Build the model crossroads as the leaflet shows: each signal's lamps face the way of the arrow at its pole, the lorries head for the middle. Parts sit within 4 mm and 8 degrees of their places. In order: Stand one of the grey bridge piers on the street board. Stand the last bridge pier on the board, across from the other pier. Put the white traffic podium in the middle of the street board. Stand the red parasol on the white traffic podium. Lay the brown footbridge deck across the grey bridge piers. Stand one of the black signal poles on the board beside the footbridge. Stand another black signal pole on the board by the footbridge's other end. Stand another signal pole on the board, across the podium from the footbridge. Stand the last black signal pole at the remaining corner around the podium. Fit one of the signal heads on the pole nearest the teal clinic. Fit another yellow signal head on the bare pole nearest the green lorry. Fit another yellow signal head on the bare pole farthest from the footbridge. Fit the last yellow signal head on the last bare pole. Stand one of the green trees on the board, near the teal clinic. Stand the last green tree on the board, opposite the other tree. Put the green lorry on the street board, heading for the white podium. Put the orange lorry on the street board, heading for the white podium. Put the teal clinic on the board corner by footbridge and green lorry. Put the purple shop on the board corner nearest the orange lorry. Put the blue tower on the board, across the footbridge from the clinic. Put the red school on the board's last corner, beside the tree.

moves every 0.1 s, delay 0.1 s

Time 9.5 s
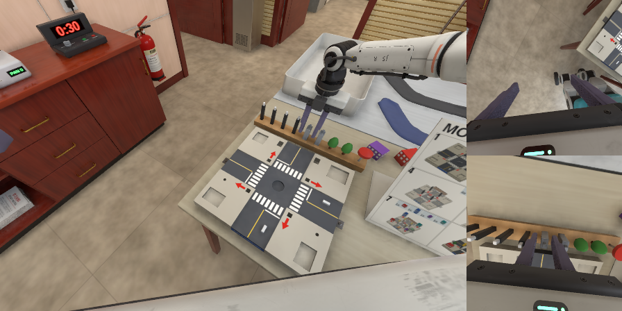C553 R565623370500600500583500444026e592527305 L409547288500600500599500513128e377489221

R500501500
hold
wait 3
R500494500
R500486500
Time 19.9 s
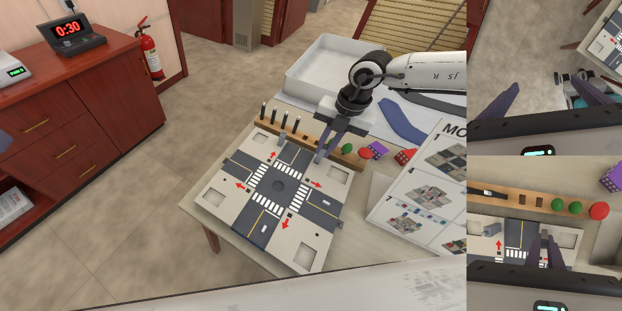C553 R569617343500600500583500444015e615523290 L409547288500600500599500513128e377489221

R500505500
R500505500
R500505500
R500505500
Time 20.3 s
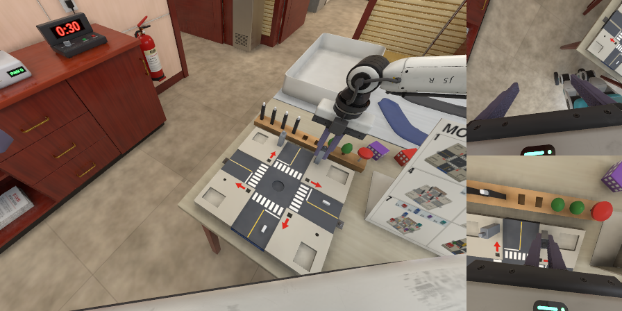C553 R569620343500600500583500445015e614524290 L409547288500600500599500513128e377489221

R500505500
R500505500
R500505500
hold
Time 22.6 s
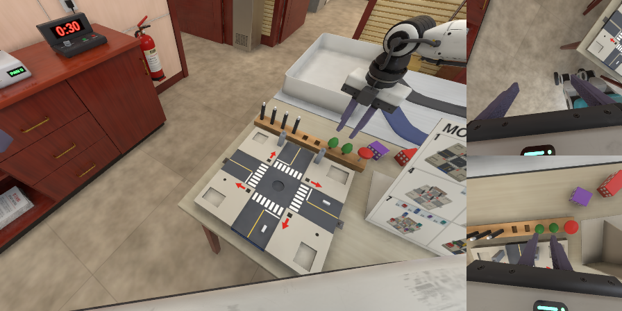C553 R588606355503600502565500424030e617520287 L409547288500600500599500513128e377489221

R547507516502520497500
R548507508502521497500
R549507500502522497500
R549507494501522497500
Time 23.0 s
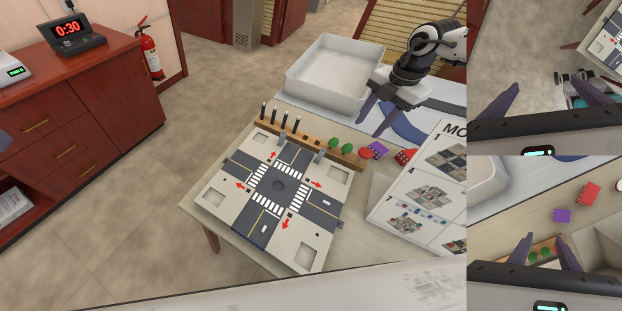C553 R609609360507600503538500407056e617523287 L409547288500600500599500513128e377489221

R548507487501521496500
R546507482501521496500
R544507478501521497500
R543507475500521497500
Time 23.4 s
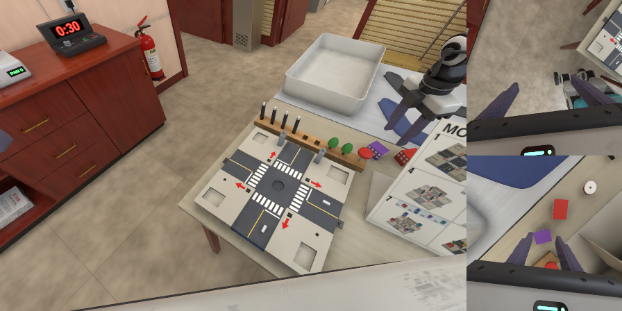C553 R630612354512599501505500400056e622526282 L409547288500600500599500513128e377489221

R542506474499520497500
R542506474499520497500
R542507473499520497500
R542508473499520497500
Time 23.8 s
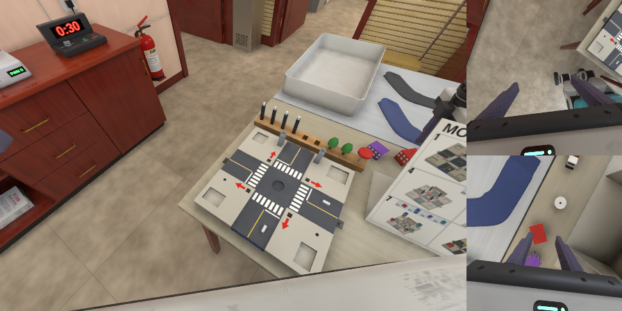C553 R649615342515599496474500403056e627528274 L409547288500600500599500513128e377489221

R541509474499520497500
R536513477499517498500
R528517482499513498500
R519518488500509498500
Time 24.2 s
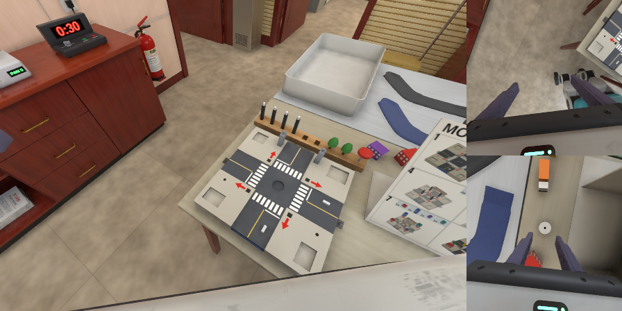C553 R666620331516598490448499415056e629531271 L409547288500600500599500513128e377489221

R510516495500505499500
R503511498
R500505500
hold
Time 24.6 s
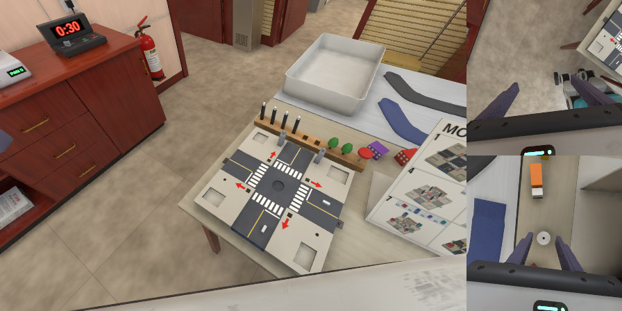C553 R670626329517598488442500418056e628534273 L409547288500600500599500513128e377489221

hold
hold
R501506500
R502512500500500499500
R502513500
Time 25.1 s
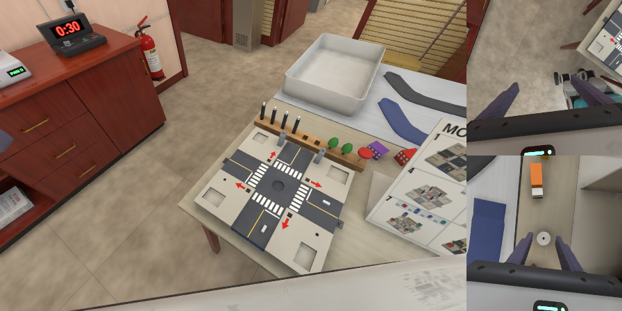C553 R670627329517598488442500418056e628535274 L409547288500600500599500513128e377489221

R500510500500499500460
R500506501500499500460
R500502500500500500460
R500500500500500500460
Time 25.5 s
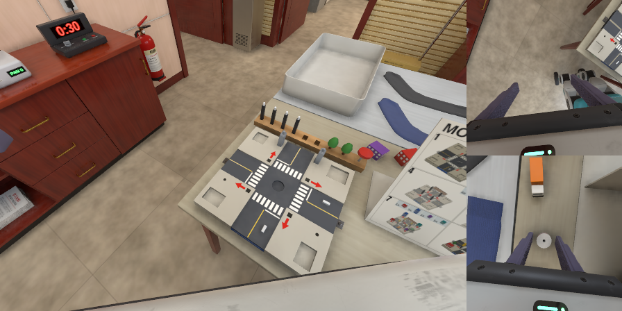C553 R670632329518598488443500418045e627537275 L409547288500600500599500513128e377489221

R500500500500500500490
R500500500500500500490
R500500500500500500490
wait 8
R500493500
R500484500
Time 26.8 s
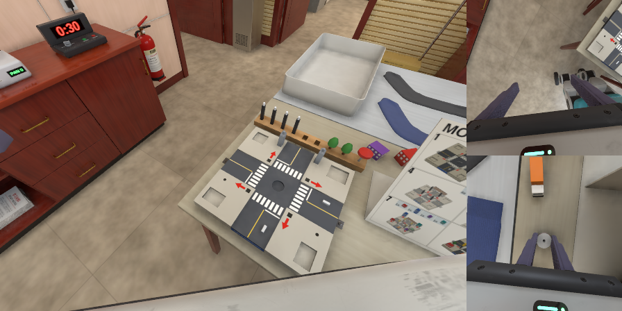C553 R671632329518598488443500418033e627537275 L409547288500600500599500513128e377489221

R500474499
R498466500
R496456500
R494449501
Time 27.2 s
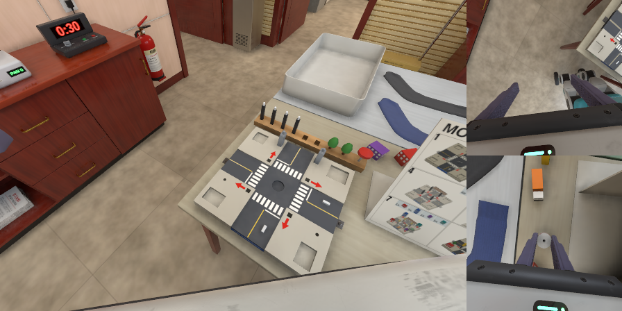C553 R670621329518598488443501418033e629533271 L409547288500600500599500513128e377489221

R490448502
R484450504
R473458507
R462470510
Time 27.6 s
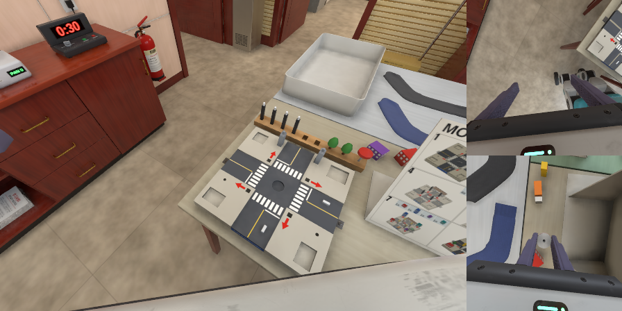C553 R666598330518598489443501418033e631527266 L409547288500600500599500513128e377489221

R454487512
R449501513
R447507514500500501500
R447508514e492494514
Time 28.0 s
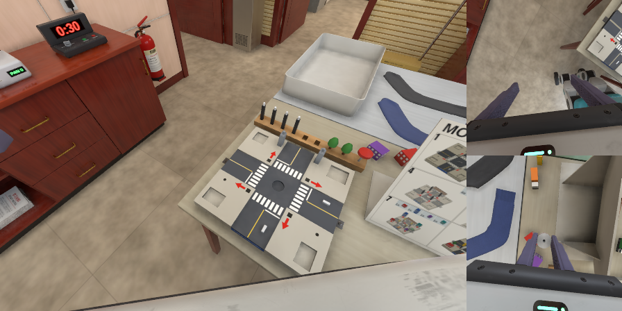C553 R646591335518598488443501418033e630525268 L409547288500600500599500513128e377489221

R448508514e490494517
R448508514e488495519
R448509514e485496523
R448508514500499501500e483497524
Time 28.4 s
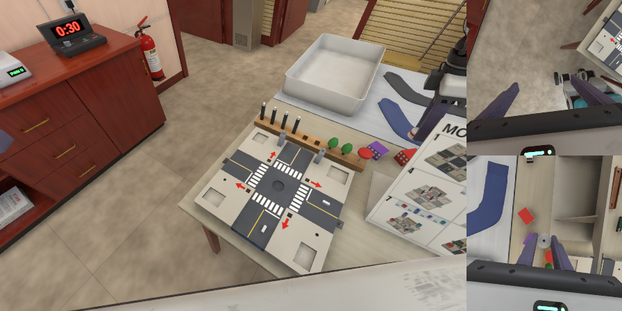C553 R623595341518598488443500418033e626523276 L409547288500600500599500513128e377489221

R447508512e482497523
R447508510e481497522
R447508506e481497520
R447508502
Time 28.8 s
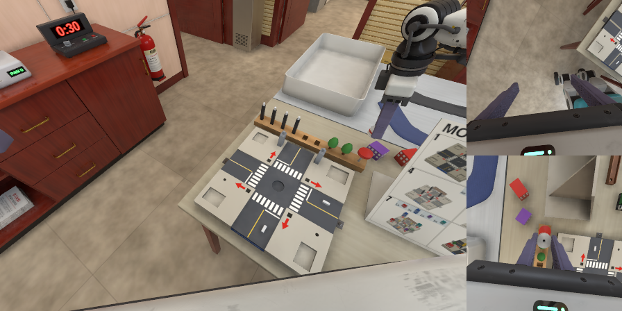C553 R599598347518598488444500417033e617521287 L409547288500600500599500513128e377489221

R447508496
R447509490
R449508484
R451508479
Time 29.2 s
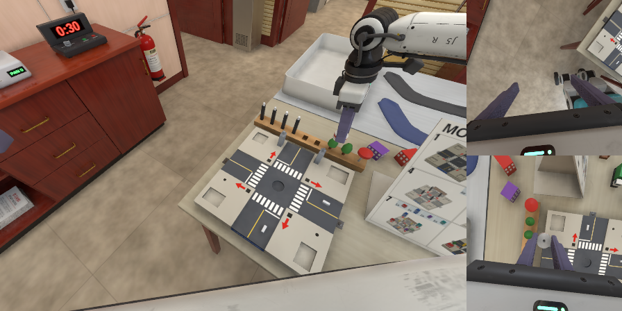C553 R576602345518598488444500417033e609521295 L409547288500600500599500513128e377489221

R453508475e485496510
R455507472500499501500e486497509
R457508470e484500510
R458511469
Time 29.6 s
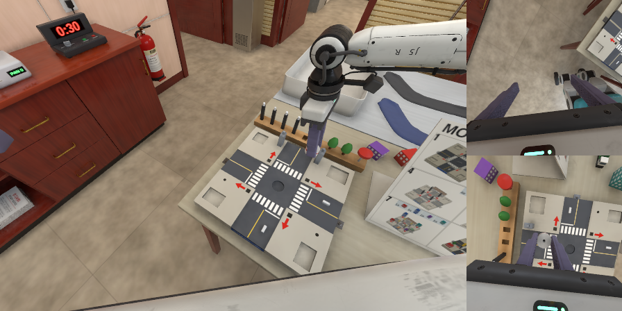C553 R555606334518598489444501417033e602520299 L409547288500600500599500513128e377489221

R461518471
R466526476
R478530484
R489529492
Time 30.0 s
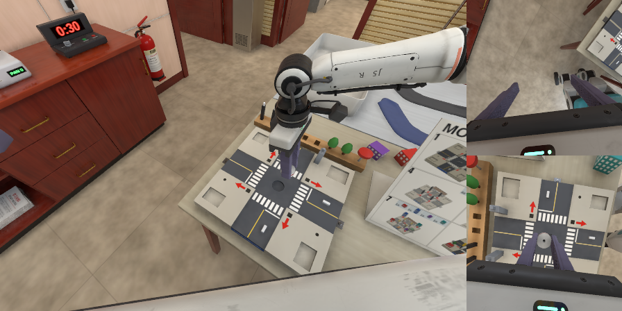C553 R537613322518598489444501417033e592523305 L409547288500600500599500513128e377489221

R496522497
R499513500
R500506501
hold
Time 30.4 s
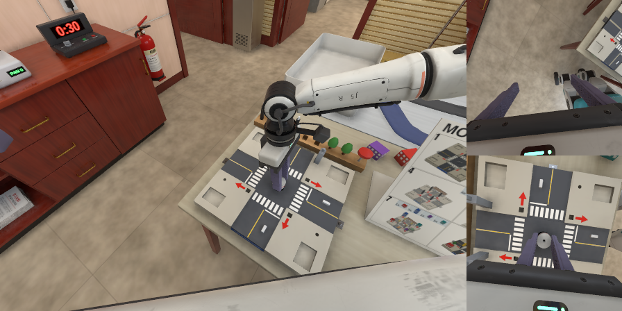C553 R534623319517598489444500417033e589528307 L409547288500600500599500513128e377489221

hold
hold
R501500500
R501502500
R501504500
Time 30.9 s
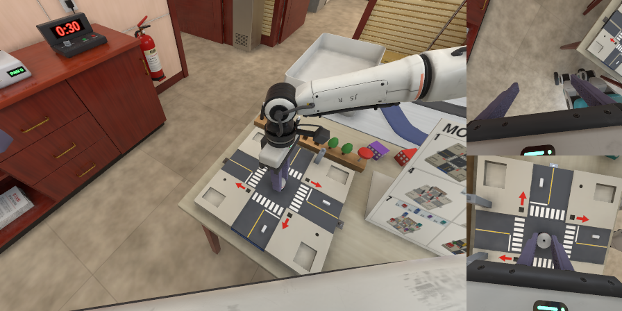C553 R535624319517598489444500417033e589529307 L409547288500600500599500513128e377489221

R501504500
R500504500
R500504500
R500505501
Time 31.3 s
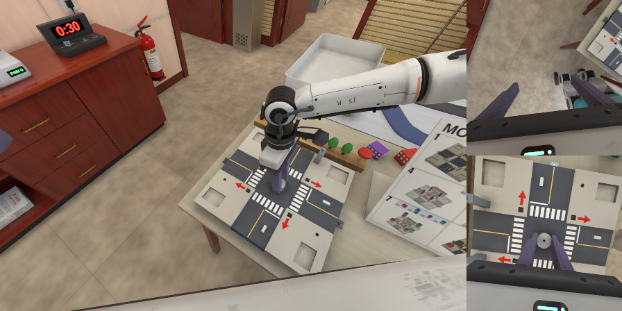C553 R535626319517598489444500417033e589530307 L409547288500600500599500513128e377489221

R500505501
R500503500
R500501500
hold
hold
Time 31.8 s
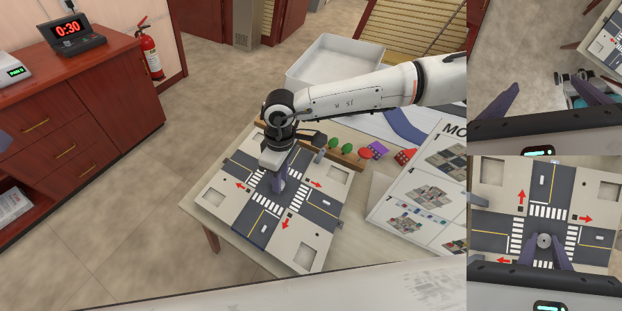C553 R535627320517598489444500417033e589531307 L409547288500600500599500513128e377489221

R500501500500500500518
hold
hold
hold
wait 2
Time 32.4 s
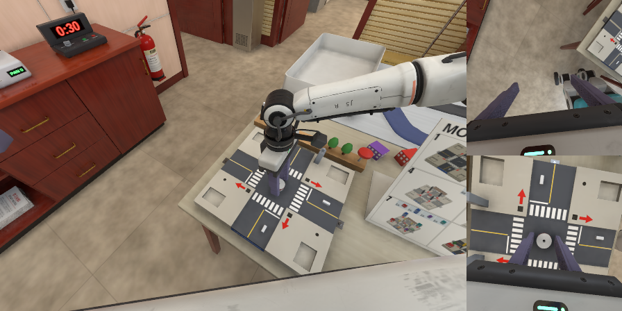C553 R535628320517598489444500417051e589531307 L409547288500600500599500513128e377489221

R500496500
R500489500
R507484498
R519483496
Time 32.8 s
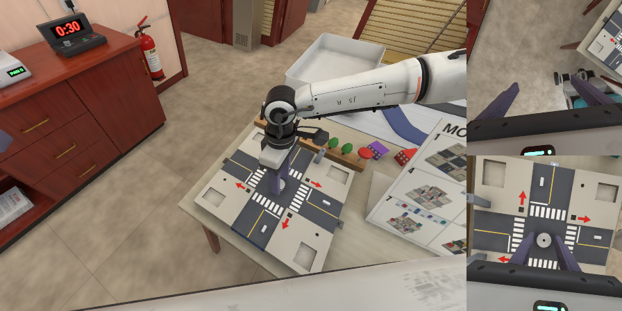C553 R535624319517598489444500417051e589530307 L409547288500600500599500513128e377489221

R533485494e530487484
R546488492
R552490495499500500512
R553491502
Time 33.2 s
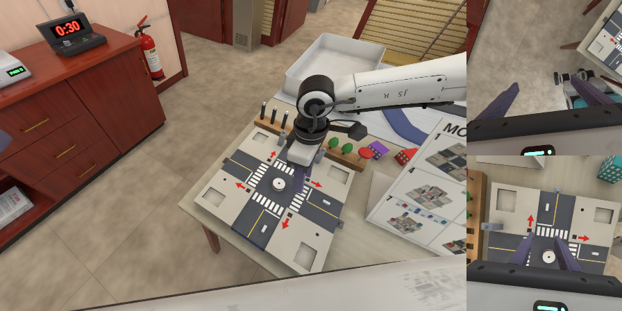C553 R552618317517598489444500417051e603524300 L409546288500600500599500513128e377489221

R552491510
R550490517
R548491523e516497482
R546491528
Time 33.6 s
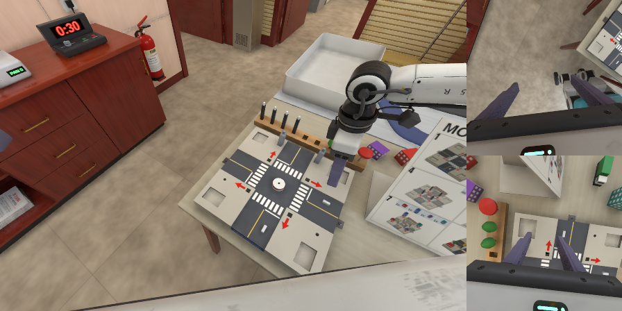C553 R574614322516598488444499417063e618525286 L409546288500600500599500513128e377489221

R545491530
R544492532
R541493530
R535496525
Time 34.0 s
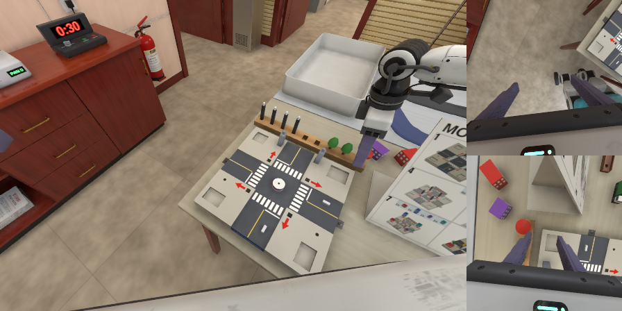C553 R594610336516598488444499417063e621524282 L409547288500600500599500513128e377489221

R526501519
R516505513
R508506507
hold
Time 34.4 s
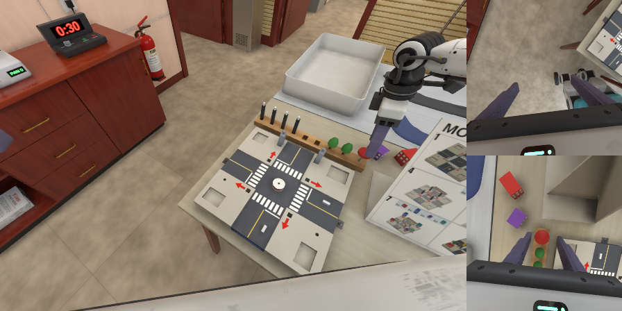C553 R604611343517598488444499417063e620525284 L409547288500600500599500513128e377489221

hold
hold
R500507501501500499500
R501514501
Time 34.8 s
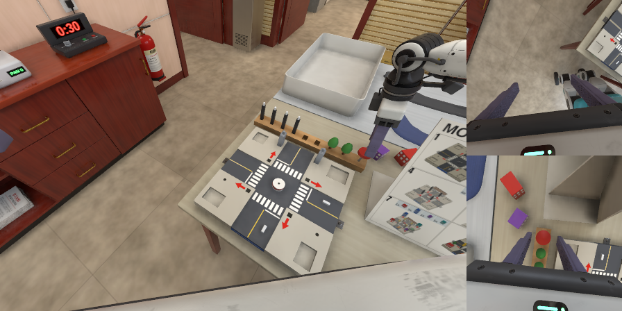C553 R605612343517598488444500417063e620526284 L409547288500600500599500513128e377489221

R501519501e497503504
R500520501e496503505
R500517500
R500512500500500500460
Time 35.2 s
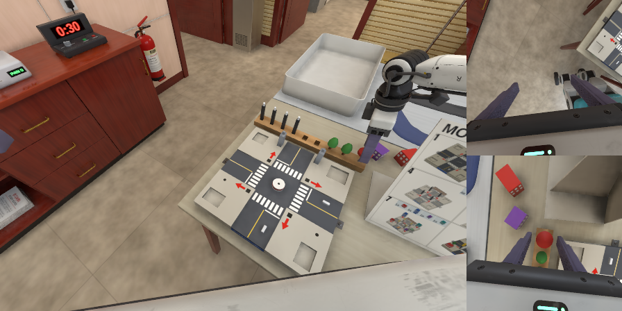C553 R605620344518598489444500417063e619527286 L409547288500600500599500513128e377489221

R500506500500500500460
R500502500500500500460
hold
R500500500
